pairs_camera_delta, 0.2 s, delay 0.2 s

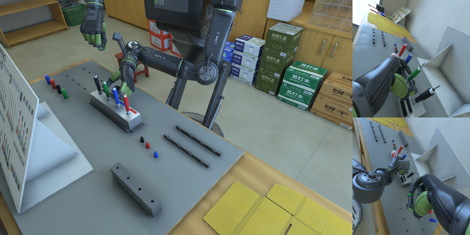R -276 -257 878, 2 74 67, -5 67 -74, 1, tips 18 34 106, 20 56 108, 6 45 63, -10 43 56, -22 42 51. L -240 -77 800, -69 70 -17, -64 -49 59, 8, tips 18 -31 106, 18 -64 108, 6 -43 74, -10 -40 66, -22 -39 60. Base. Camera 1361, -3 -75 -66

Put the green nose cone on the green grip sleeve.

R: position x=+14 y=+32 z=-47 rotation rx=-1.3 ry=-25.1 rz=-23.7 grip=-1 thumb thumb_x=+0 thumb_y=+7 thumb_z=-4 index index_x=+1 index_y=-8 index_z=-5 middle middle_x=+0 middle_y=+0 middle_z=+0 ring ring_x=+0 ring_y=+0 ring_z=+0 little little_x=+0 little_y=+0 little_z=+0 | L: position x=+0 y=+1 z=+0 grip=+1 thumb thumb_x=+0 thumb_y=+0 thumb_z=+0 index index_x=+0 index_y=+0 index_z=+0 middle middle_x=+0 middle_y=+0 middle_z=+0 ring ring_x=+0 ring_y=+0 ring_z=+0 little little_x=+1 little_y=-1 little_z=-1 | base forward=+0 left=+0 turn_left=+0.0
